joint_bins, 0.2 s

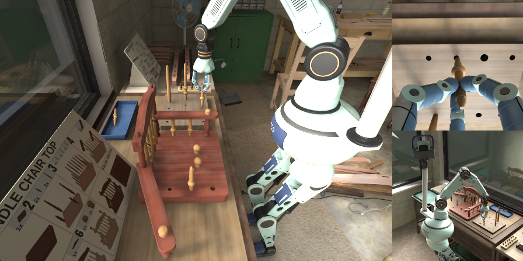R joints 34 29 113 6 32 -99, 368 -255 153, 0 0 -100, 50 86 0, 7, tips 0 -8 146, 11 7 146, -12 7 146. Torso joints 301. Base. Camera 439 707 633, -3 -79 -61, -100 3 1

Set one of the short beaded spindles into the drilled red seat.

118 113 130 122 142 151 0 128 128 128 128 128 128 128 128 128 128 128 128 128
